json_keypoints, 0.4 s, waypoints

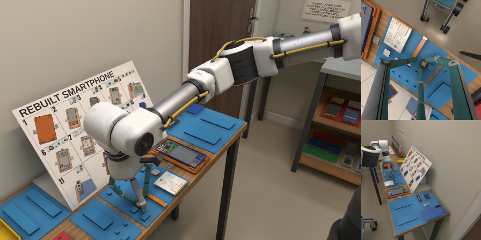R 513 134 17, 0 -23 -97, 3 97 -23, 28, tips 0 -20 199, 18 10 200, -18 10 199. Base. Camera 149 524 612, 44 -72 -54, -85 -53 1
{"arm": {"points": [513.9, 162.3, 134.1, 512.7, 110.8, 23.1, 514.0, 157.6, 11.8], "thumb": [0.0, -20.2, 199.4], "index": [17.8, 10.3, 199.7], "middle": [-17.8, 10.2, 199.4]}, "base": [0.0, 0.0, 0.000]}

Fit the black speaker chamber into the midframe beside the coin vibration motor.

{"arm": {"points": [513.9, 161.5, 134.5, 512.7, 116.0, 21.9, 514.0, 152.5, 13.4], "thumb": [0.0, -15.2, 199.4], "index": [12.8, 7.3, 199.7], "middle": [-13.8, 8.2, 199.4]}, "base": [0.0, 0.3, 0.000]}
